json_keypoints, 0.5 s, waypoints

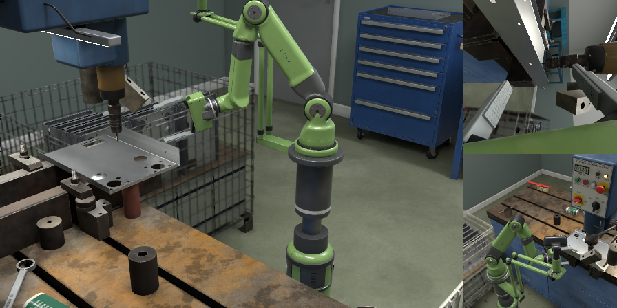R 316 -335 171, 82 -53 -24, 25 -6 97, 104. Camera 1301 859 736, -67 -63 -40, -68 73 -1
{"arm": {"points": [217.9, -271.6, 199.4, 300.4, -331.3, 110.7, 331.2, -338.2, 230.4]}}

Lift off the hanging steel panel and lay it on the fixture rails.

{"done": true}
